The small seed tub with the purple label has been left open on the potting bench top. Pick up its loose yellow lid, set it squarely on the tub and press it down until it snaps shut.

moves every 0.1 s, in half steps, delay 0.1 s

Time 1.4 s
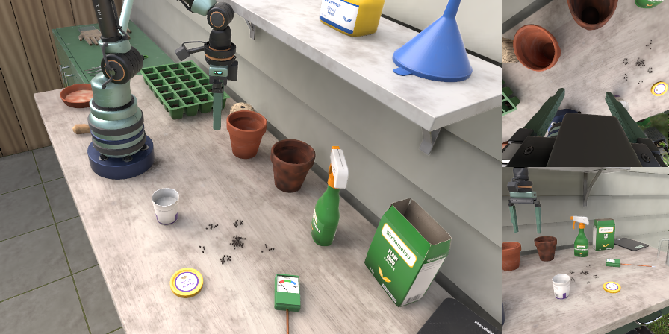C538 R490622453501600500500500400080

hold
R499504491500506500500
R497508477500516500500
R495516455499522502500
R492526432500524500500
R490532414500524500500
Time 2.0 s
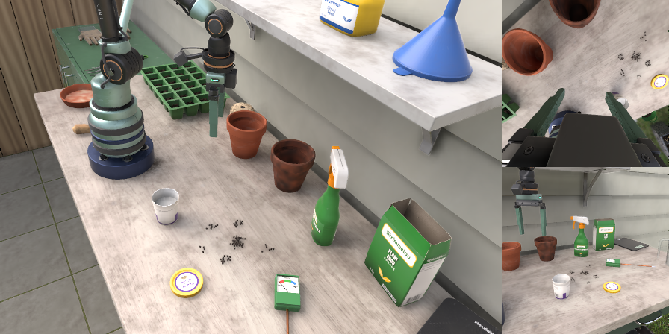C538 R489625446500600500488500401080

R489534407500524500500
R490536403500524500500
R490536403500524500500
R490536403500524500500
R490536403498524499500
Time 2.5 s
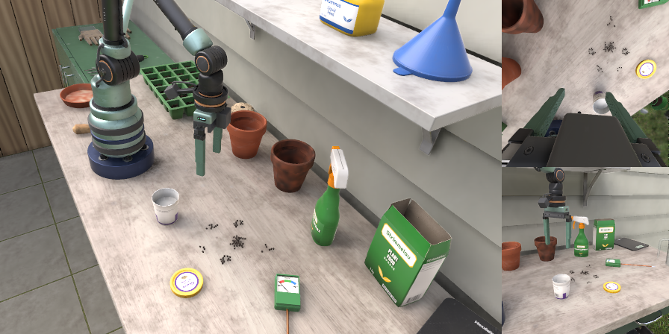C538 R486634421499600501466500406080

R490536403499524497500
R490536403498524499500
R490538403498524499500
R490538403498524499500
R491542406498524499500
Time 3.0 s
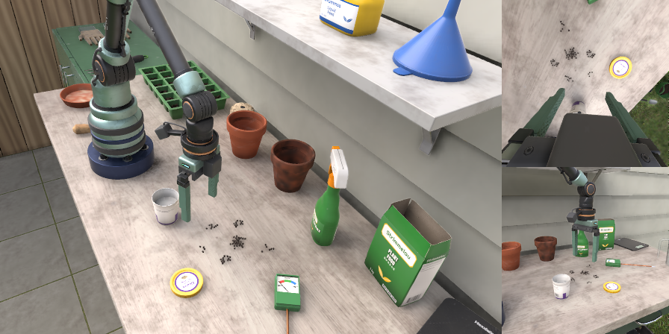C538 R483644395500600500446500416080

R493548408498524499500
R493554417498524499500
R493558428498524499500
R494556446498526499500
R497552466498524499500
